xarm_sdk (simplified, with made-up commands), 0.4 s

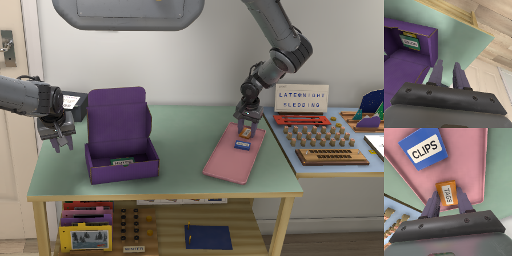R 350 -502 19, 14 -10 -99, 62 78 1, 41. L 123 172 141, 35 -14 -92, -4 99 -16, 28. Base. Camera -1019 105 870, 83 -23 -50, -22 -97 8
right.set_servo_cartesian([349.6, -501.7, 19.1, 179.6, 9.8, 141.5])
right.set_gripper_position(375)
left.set_servo_cartesian([122.9, 171.6, 140.9, -170.0, 20.1, -174.5])
left.set_gripper_position(249)
base.move(0.0, 0.0, 0.0)

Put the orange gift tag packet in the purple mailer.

right.set_servo_cartesian([349.7, -501.5, 26.1, 179.6, 9.8, 141.5])
right.set_gripper_position(354)
base.move(-0.1, 0.2, 0.0)
